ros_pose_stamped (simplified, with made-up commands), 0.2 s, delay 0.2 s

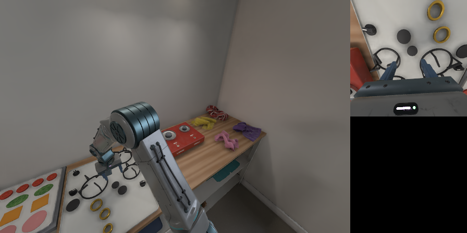R 517 198 99, 8 0 -100, -10 100 -1, 67. Base. Camera 1 105 710, 74 -44 -51, -51 -86 0
pose: {position: {x: 0.5171, y: 0.1979, z: 0.0987}, orientation: {x: -0.050, y: 0.998, z: -0.003, w: 0.039}}
gripper: {position: 0.0672}
base: {forward: 0.0000, left: 0.0000, turn_left: 0.000}

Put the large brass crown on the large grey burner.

pose: {position: {x: 0.4701, y: 0.2776, z: 0.0712}, orientation: {x: -0.052, y: 0.999, z: -0.001, w: 0.007}}
